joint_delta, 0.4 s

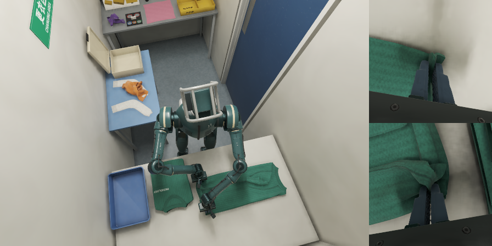R joints 90 11 -120 104 -121 61 -85, 423 7 32, 33 7 -94, 19 -98 0, 4. L joints 79 8 -103 59 67 -64 72, 618 53 32, 36 7 -93, 20 -98 0, 8. Torso joints 409. Base. Camera 559 -65 1505, -40 -2 -92, 2 100 -3

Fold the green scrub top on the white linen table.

R537484544512557523485496 L553560495597513471521498 B500500500
